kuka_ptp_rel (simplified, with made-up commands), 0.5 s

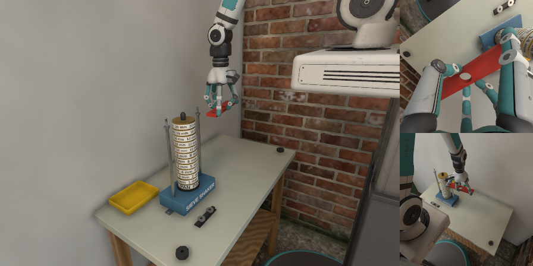R joints -6 26 128 -1 26 -2, 461 38 317, 0 -1 -100, 99 15 0, 38, tips 0 -28 146, 96 -31 142, 15 22 145, -15 22 146, -90 -30 145. Torso joints 890. Base. Camera 20 763 543, 56 -74 -37, -81 -59 -4

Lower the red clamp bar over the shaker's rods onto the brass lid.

PTP_REL {A1 -12.93, A2 -4.65, A3 -4.82, A4 0.29, A5 9.16, A6 15.03}
GRIP(23.5)
SET_middle({middle_x 1.1, middle_y -0.1, middle_z 0.8})
SET_ring({ring_x -1.2, ring_y -0.2, ring_z 0.0})
